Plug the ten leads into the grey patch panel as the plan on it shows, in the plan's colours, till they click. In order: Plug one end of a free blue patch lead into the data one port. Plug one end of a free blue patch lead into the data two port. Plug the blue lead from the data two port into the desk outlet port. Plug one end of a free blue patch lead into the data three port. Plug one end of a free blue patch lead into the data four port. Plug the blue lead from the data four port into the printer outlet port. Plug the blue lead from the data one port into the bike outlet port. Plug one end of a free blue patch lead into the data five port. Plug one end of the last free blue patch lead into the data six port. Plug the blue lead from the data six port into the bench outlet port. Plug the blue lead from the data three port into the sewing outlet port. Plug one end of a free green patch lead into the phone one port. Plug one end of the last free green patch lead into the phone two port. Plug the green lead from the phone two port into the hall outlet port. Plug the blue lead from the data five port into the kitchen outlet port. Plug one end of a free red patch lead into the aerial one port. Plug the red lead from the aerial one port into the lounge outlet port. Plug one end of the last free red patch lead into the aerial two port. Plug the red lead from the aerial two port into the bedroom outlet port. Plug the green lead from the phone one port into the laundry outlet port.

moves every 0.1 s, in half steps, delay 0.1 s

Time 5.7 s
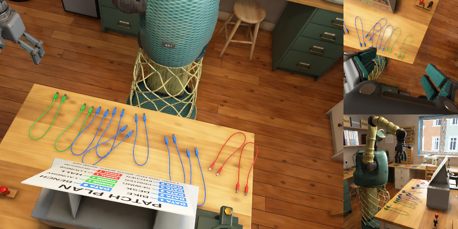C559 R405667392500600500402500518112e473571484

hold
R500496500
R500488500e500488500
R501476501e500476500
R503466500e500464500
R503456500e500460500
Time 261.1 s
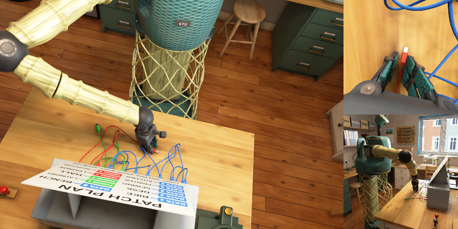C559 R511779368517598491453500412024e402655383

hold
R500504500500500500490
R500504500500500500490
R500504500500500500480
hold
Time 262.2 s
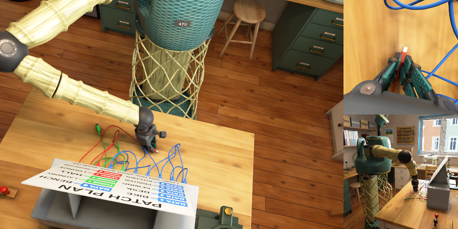C559 R511779368517598491453500412011e401656383

R499448510507506496500
R494428523516514493500
R480416539526522486500e435462553
R463416548534530478500e409470581
R443424542538536471500e400456598
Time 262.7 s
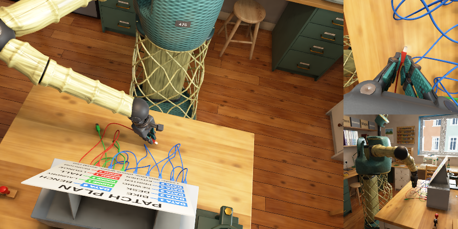C559 R508763374524597501443515419011e393648390

R432428528537538466500e406442607
R426436514537538464500e413458614
R426446505533538462500e416486622
R422452495530538459500e418506628
R421458488529538458500e425528630
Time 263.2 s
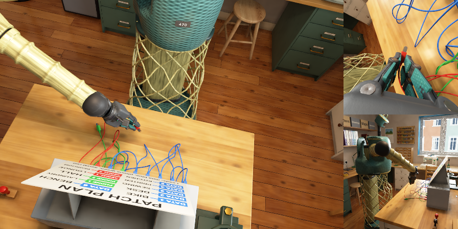C559 R487744379561578515433561457011e364638426

R420466481526538455500e435548628
R420476472522540454500
R418486463516540453500
R417498453513540451500
R418510443509538449500
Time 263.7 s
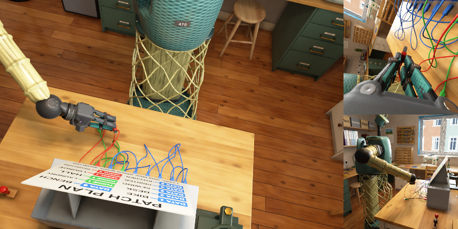C559 R467738372588547502453588488011e353649451

R424520434505538451500
R433528423502538453500
R440532416500538458500
R462530419497530466500
R485522431497522477500
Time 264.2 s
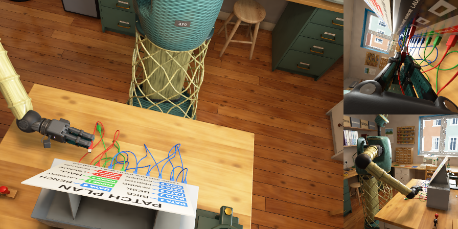C559 R448744353596508473492600501011e353659452

R499514450499512487500
R503508472
R503504486
hold
hold
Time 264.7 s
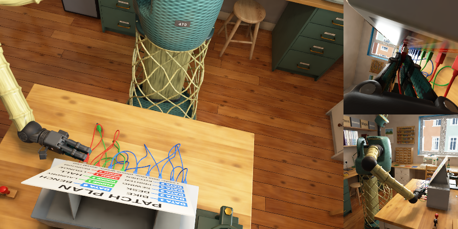C559 R448747343594500466500600500011e357664442

hold
R499500496
R499500490
R499500487
R499500487
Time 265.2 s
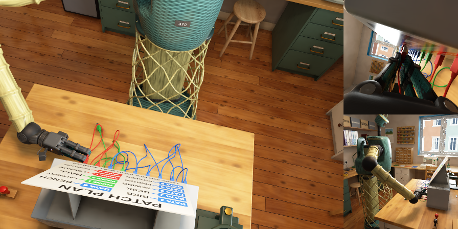C559 R447747342594500466500600500011e357664441

R499500487
R500500489
hold
hold
hold
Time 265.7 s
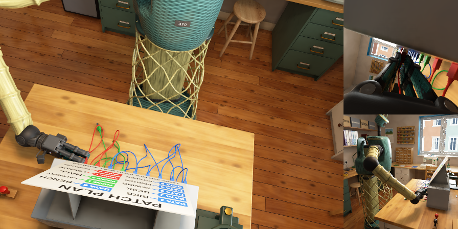C559 R447748340594500466500600500011e358665439

hold
R500498492
R499498484
R499498482
R499498479
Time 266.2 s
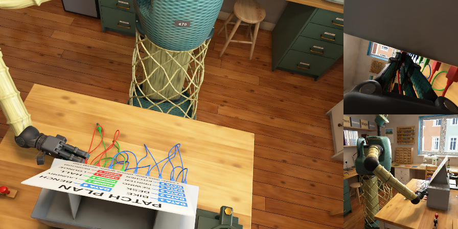C559 R446748338594500467500600500011e358665438

hold
hold
R500498494
R501498501
R503498503
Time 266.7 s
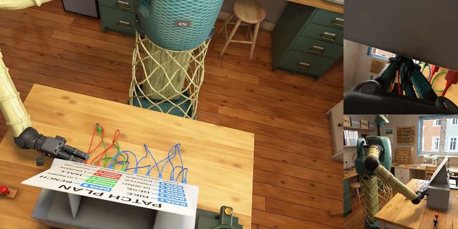C559 R446748338594500467500600500011e359665438

hold
hold
R501498501500500500519
hold
hold
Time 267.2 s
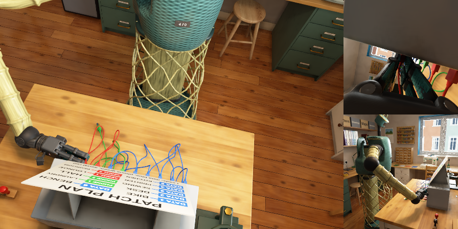C559 R446747338594500466500600500021e358665438

hold
R496500504
R484500510
R470498518507506499500
R459494524520516495500
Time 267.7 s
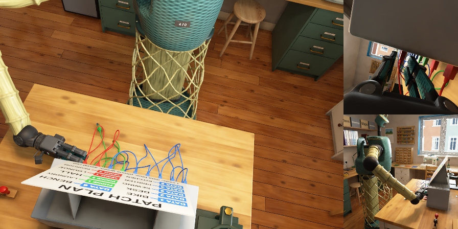C559 R444748339594500465500600500030e358664440

R457484525533524490500
R464470524540528486500
R477458522543530486500
R490452521544530488500
R503454525543528486500
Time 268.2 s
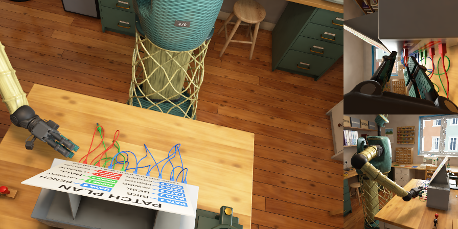C559 R435741345583506444515594532030e351659459

R510466535544530485500
R514480543544528488500
R514490545544528488500
R515496544543528489500
R515498544543526489500
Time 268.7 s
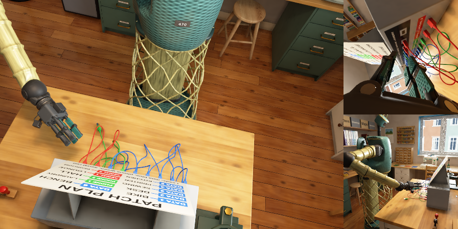C559 R437734357565525429541568561030e347656486

R515500538537520492500
R510502527526514495500e500496525
R507502516517510497500e501500516
R507502513516508499500e503514523
R508500514514506497500e505522526
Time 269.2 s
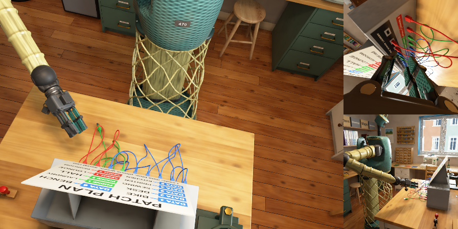C559 R439735363557538428552551568030e348656494

R507500516514508497500
R508502520518510499514
R511504526527514499500e505534534
R512506533534516497500e505524526
R514512537541520499500e503518514
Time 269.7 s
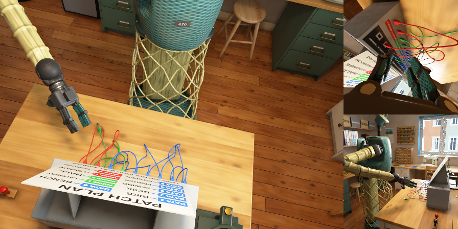C559 R441736369551551431560536571044e349665502

R514516540545522500500
R514524543549522505500
R514526540552520507500
R512532538555520513500
R511538537556518517500
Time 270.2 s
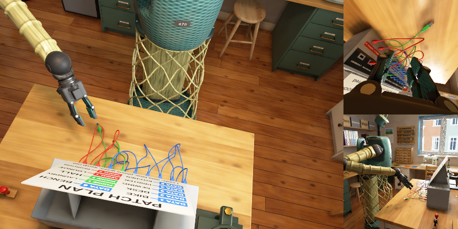C559 R445741380537579451574507567044e349665499

R511542534555516522500
R510544533554514526500
R508544531552512530500e521438336
R508544528549512533500e534452335
R510544524544510533500e547462336
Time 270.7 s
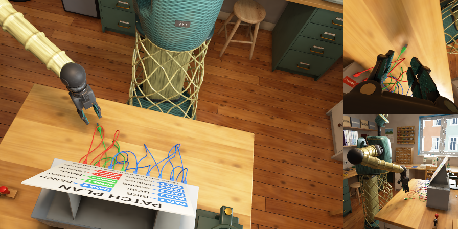C559 R447753389512599491583495555044e350650465

R508544517537508531500e554468346
R506542511529504527500
R504534507518502516500
R503524503e524494456
R501510501
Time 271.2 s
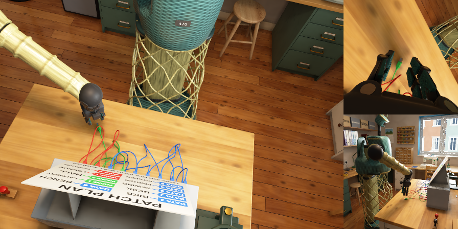C559 R448763393491598517587500549044e361644431

R500502500500500500500
hold
hold
hold
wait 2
R500500500
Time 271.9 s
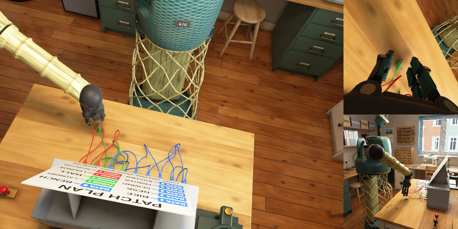C559 R448764393491598517587500549044e362643429

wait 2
R489502491497500500488
R475506480494498497500
R469518466493498496500
R473530456493498496500
R492538458493498496500
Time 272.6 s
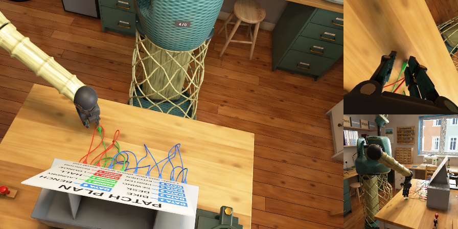C559 R443766389492599513587500550032e361644432

R510536468494498497500
R531524492496498499500
R547512507
R551504517
R544502516
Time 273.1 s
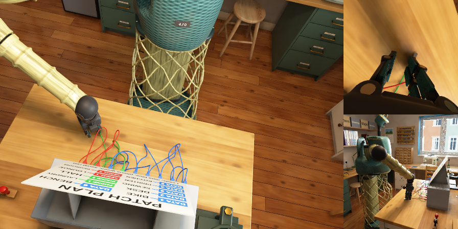C559 R449774383494599509586500552032e366645421

R527510510
R514520506
R506524503
R503522500e504516493
R503514492
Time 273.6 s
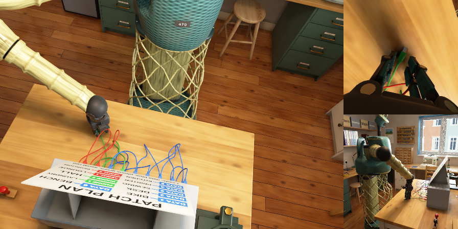C559 R454778385494599509586500552032e369647417

R506506486
R506504489
R503504494
hold
hold
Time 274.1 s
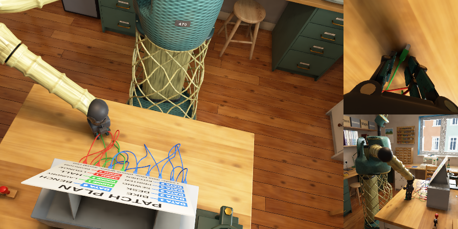C559 R454780383494599509586500551032e370648415

R501504499500500500490
R501504499500500500490
R500504500500500500472
R500504500
hold
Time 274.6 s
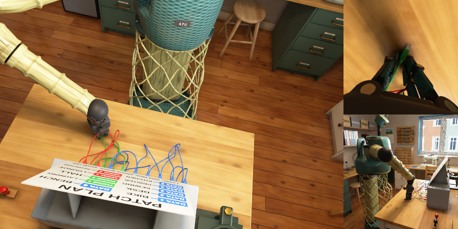C559 R455780383495599509586500551022e370648415

hold
hold
hold
R497498511
R491490523499500499500
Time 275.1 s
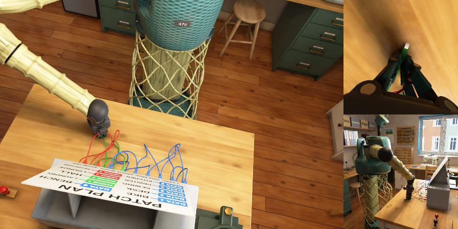C559 R454780383494599509586500551011e370648415

R483478531494500489500
R477468531489500480500
R476464524483500474500e437500627
R479466515480500472500
R482466507476500470500
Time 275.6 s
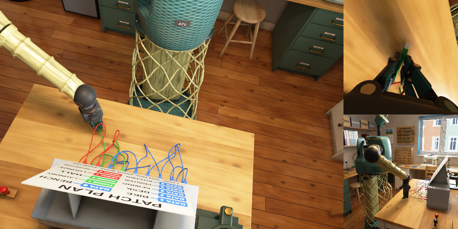C559 R449773390510600499585492552011e359648436

R482466501472500469500
R482466498469500469500
R484464496463500469500
R487460490455500469500
R486456486448496473500
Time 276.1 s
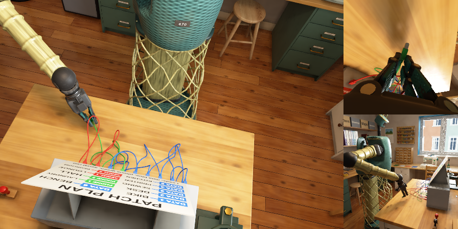C559 R444764389537588472581484556011e348656478

R486456486442492478500
R489462486446490485500
R493470487459488493500
R494476489466490497500
R494480489469490500500
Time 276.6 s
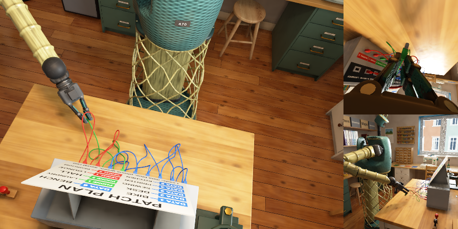C559 R441753386552562442574500567011e349663507

R494484491475492500500
R499488493482494501500
R500492494487496501500
R497492494489496503500
R497494497489496503500
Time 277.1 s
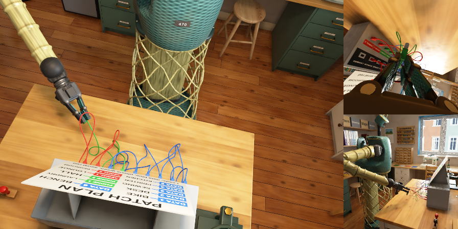C559 R440750384555551434570514570011e349659507

R500494497489496500500
R500492497489496500500
R501492496490494501500
R500492494489494503500
R499494496489496503500
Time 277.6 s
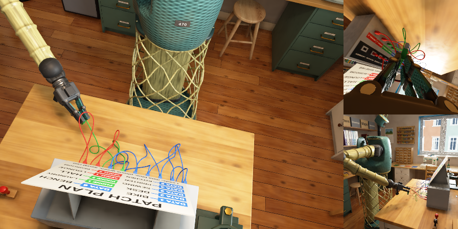C559 R439748383558545432567522571011e348654502

R497492494487498501500
R496486490477490505500
R495476480457480511500
R495472472445474515500
R492474466440472516500
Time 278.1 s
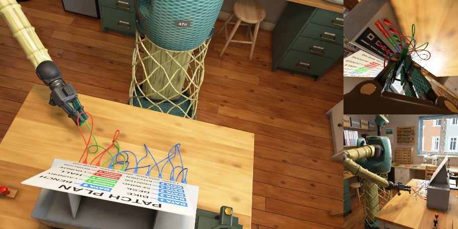C559 R438743378564528429554549568011e348653499

R492482460439468518500
R492490458439468521500
R495498455440466519500
R498506455445466518500
R499512453448466518500
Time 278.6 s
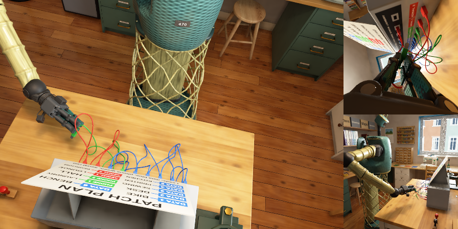C559 R436741367582504443524588541011e348657479

R500514452449466519500
R502516451455468517500
R503516449460470514500e521520410
R505514451467474512500e522522420
R506514455476480510500
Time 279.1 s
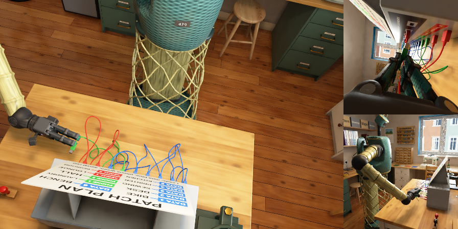C559 R436746354595499469503600506011e353663454

R506510463486490506500
R506506472494496503500
R503502483
R503500492
R501500499500502500500
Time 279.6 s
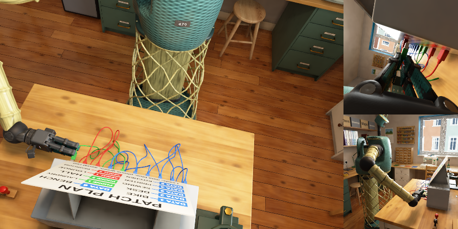C559 R436747347597500475500600500011e355664446

hold
hold
hold
R500498494
R500498489
R500500486
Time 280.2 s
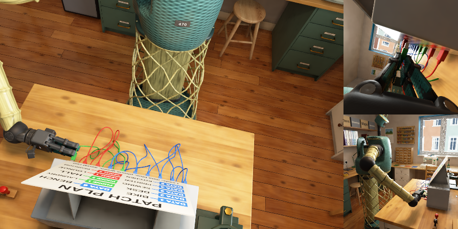C559 R436748347597500474500600500011e355664445

R500500486
R502498487
R500498489
hold
hold
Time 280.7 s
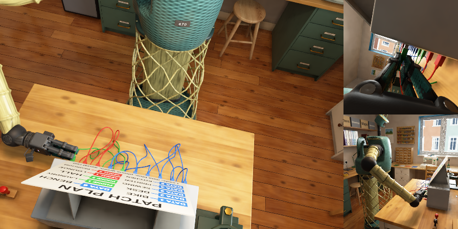C559 R436748344597500474500600500011e356665443

hold
R500500492
R499500484
R499500482
R497500480
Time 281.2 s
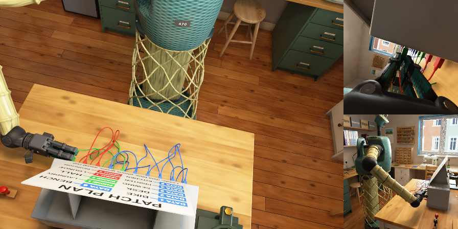C559 R435748342597500475500600499011e357665441

R499500484
R499500487
R501500493
R501500501
hold
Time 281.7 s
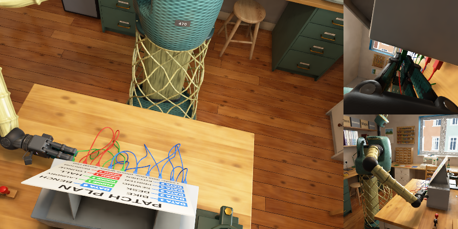C559 R435748342597500475500600499011e357665441

hold
R501500501
R503500503
hold
hold
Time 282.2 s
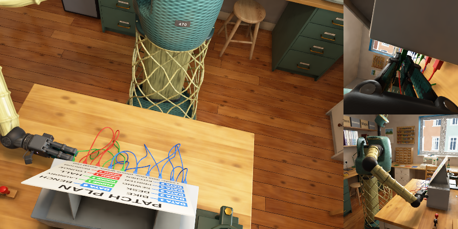C559 R435748342597500474500600499011e357665442

R501500504500500500519
hold
hold
R501498501
R494498503
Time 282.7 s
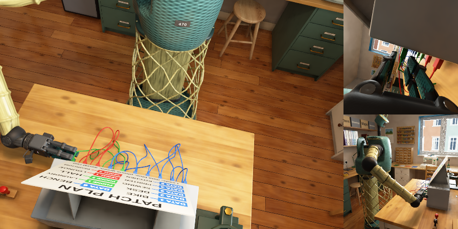C559 R435748342596500474500600499030e357665442

R483498508501498501500
R472490514503496503500
R464476518506494503500
R470452521508488509500
R487420521510482516500
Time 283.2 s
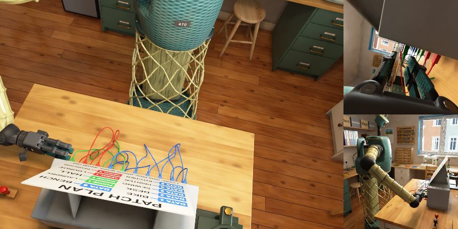C559 R430745345597502476499600502030e355663446

R503394520510482524500e478462566
R513382524507486535500e475472589
R520384528502494542530
R527392533500502545500
R536414540497506542500
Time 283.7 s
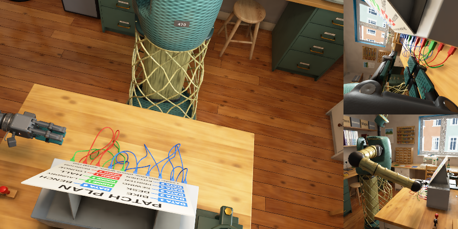C559 R430717352594532488469595508038e349653470

R543448550494508534500
R546476553494510525500
R542494551497510520500
R529504538497508514500
R514514520
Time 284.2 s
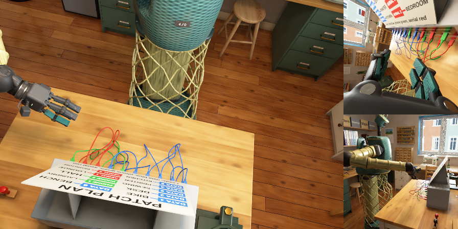C559 R441707365580556478445583509060e347655487

R504516507499502501500
hold
hold
R504498501
hold
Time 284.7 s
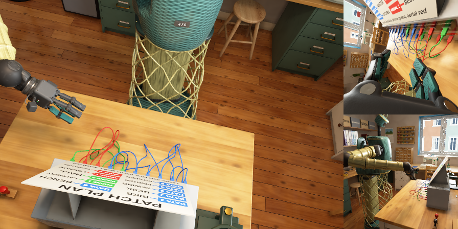C559 R442709366579557477444582509060e347655488

hold
hold
hold
hold
hold
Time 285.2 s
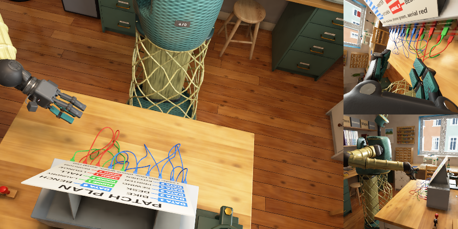C559 R442709367579557477444582509060e347655488

hold
hold
hold
hold
hold
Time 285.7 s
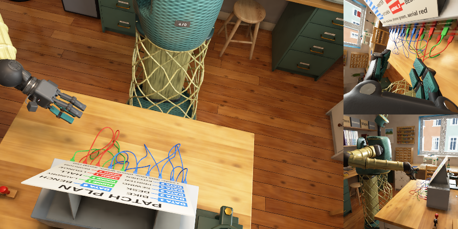C559 R442709366579557477444582509060e347655488

hold
hold
hold
hold
hold
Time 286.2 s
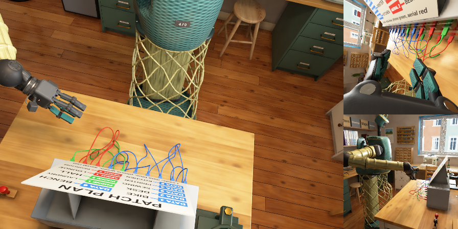C559 R442709367579557477444582509060e347655488

done
